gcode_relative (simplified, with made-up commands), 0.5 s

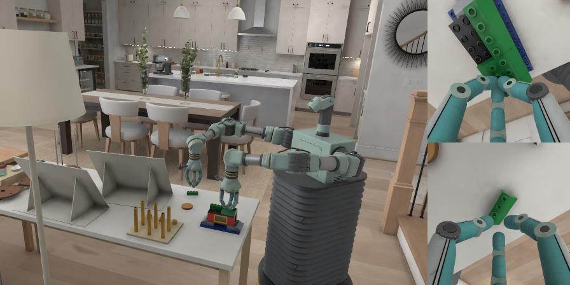R 575 -364 66, 0 0 -100, -39 -92 0, 18, tips 0 -17 146, 14 8 146, -15 9 147. L 569 19 111, 1 0 -100, -71 -71 0, 0, tips 0 7 146, 7 -5 146, -5 -4 146. Base. Camera 1285 1177 833, -45 -84 -29, -89 46 5

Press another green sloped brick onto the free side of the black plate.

T1 G91 G1 X0.0 Y0.0 Z0.0 A0.0 B0.0 C0.0 S18.0
T2 G91 G1 X0.9 Y0.0 Z-6.6
